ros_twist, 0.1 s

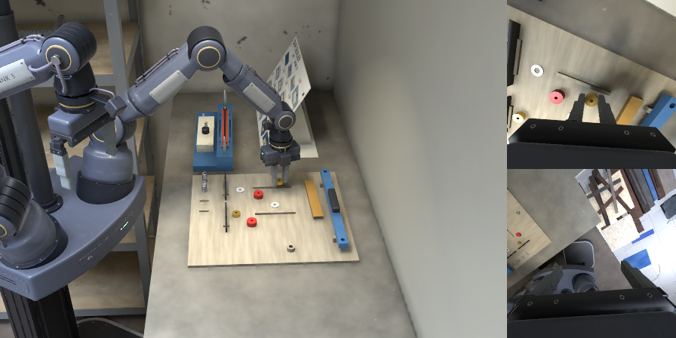R 380 -231 520, 0 0 -100, 0 -100 0, 110. L 437 493 51, 0 0 -100, 68 73 0, 24. Base. Camera 1055 -919 1138, -37 74 -56, 89 45 0

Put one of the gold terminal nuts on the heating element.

right_twist: {linear: {x: -0.002, y: 0.003, z: 0.001}, angular: {x: 0.00, y: 0.00, z: 0.00}}
right_gripper: {position: 0.110}
left_twist: {linear: {x: -0.214, y: 0.186, z: 0.042}, angular: {x: -0.01, y: 0.02, z: 1.47}}
left_gripper: {position: 0.016}
cmd_vel: {linear: {x: 0.000, y: 0.000}, angular: {z: 0.00}}
